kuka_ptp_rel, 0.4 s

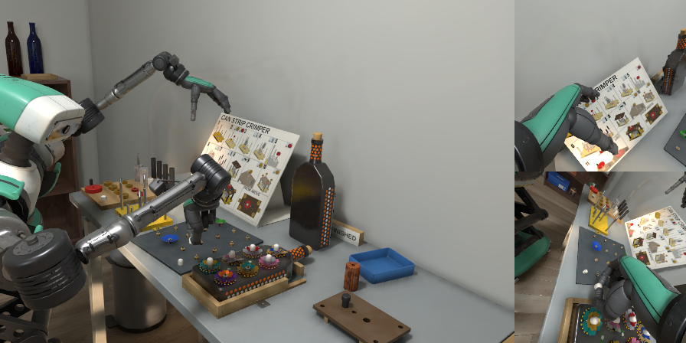R joints 126 67 -87 98 129 -84 -56, 521 -231 95, 1 0 -100, 0 100 0, 1, tips 18 34 106, 18 56 108, 7 44 69, -10 41 61, -21 40 55. L joints 141 55 -81 80 92 -74 35, 665 265 296, 20 -31 -93, -98 -4 -19, 96, tips 15 12 123, 21 -106 124, 4 -106 125, -13 -107 122, -28 -104 102. Torso joints 77. Base. Camera 354 -1146 555, 31 90 -30, 95 -31 4

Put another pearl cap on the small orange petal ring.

R: PTP_REL {A1 -2.53, A2 -2.25, A3 1.96, A4 -17.50, A5 -1.06, A6 -9.11, A7 -12.35}
R: GRIP(0.4)
